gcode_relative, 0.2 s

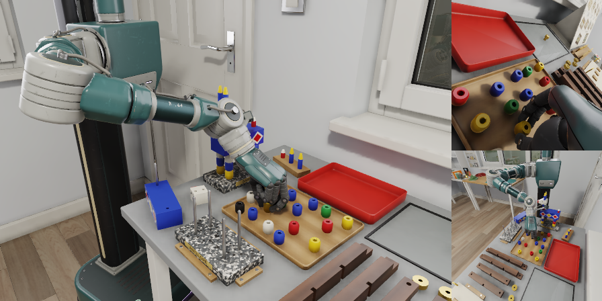R 568 -38 25, 0 1 -100, 99 16 0, 13, tips 16 34 124, 24 63 125, 6 62 125, -10 40 62, -21 40 56. Camera 876 -627 457, -53 74 -41, 82 58 -1

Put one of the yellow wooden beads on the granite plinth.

G91 G1 X0.3 Y-2.5 Z20.2 A0.0 B0.0 C0.0 S0.0
M100 (ring) 0.0 0.0 -1.5
M100 (little) -0.4 -0.7 -1.1
